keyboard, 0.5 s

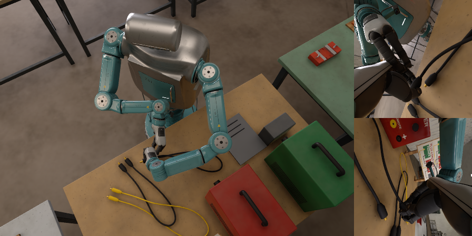R -130 1209 383, -46 82 -34, 34 -19 -92, 4, tips 16 39 123, 21 57 125, 5 61 125. L -162 1250 342, -33 94 -4, 21 3 -98, 18, tips 17 -33 123, 20 -67 124, 4 -65 126. Base. Camera 1334, -1 91 41, 100 1 0

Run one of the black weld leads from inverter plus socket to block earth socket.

R> d7 r1 w8 z27 thumb 0 -18 -1 index 0 14 0 middle 1 14 -1 L> a10 f1 s10 x15
